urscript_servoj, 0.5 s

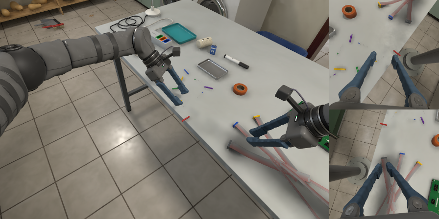R joints 36 54 -41 125 -135 93 -47, 453 -165 105, 19 45 -87, 96 -28 7, 14. L joints 73 32 -88 67 -83 76 -98, 608 83 57, -11 -63 -77, -99 17 0, 50. Camera 112 14 584, 61 16 -77, 25 -97 -1
servoj([0.6218, 0.9377, -0.7177, 2.1852, -2.3645, 1.6183, -0.8257]) # right
rq_move(226) # right
servoj([1.2746, 0.5510, -1.5272, 1.1693, -1.4472, 1.3271, -1.7091]) # left
rq_move(152) # left

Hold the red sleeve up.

servoj([0.7791, 0.6881, -0.9966, 2.1924, -2.8428, 1.8149, -0.0995]) # right
servoj([1.2569, 0.6339, -1.4849, 1.2610, -1.4997, 1.1027, -1.3002]) # left
